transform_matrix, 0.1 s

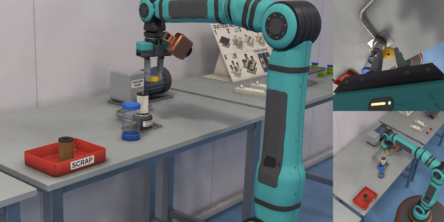R 597 16 168, 0 -1 -100, -20 -98 1, 32. Camera -867 1120 530, 76 -60 -25, -62 -79 2
matrix: 0.980 -0.201 0.001 0.597 -0.201 -0.980 -0.007 0.016 0.003 0.006 -1.000 0.168; gripper: 0.032

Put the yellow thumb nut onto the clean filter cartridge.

matrix: 0.992 -0.124 -0.005 0.592 -0.124 -0.992 -0.001 0.060 -0.005 0.001 -1.000 0.161; gripper: 0.024
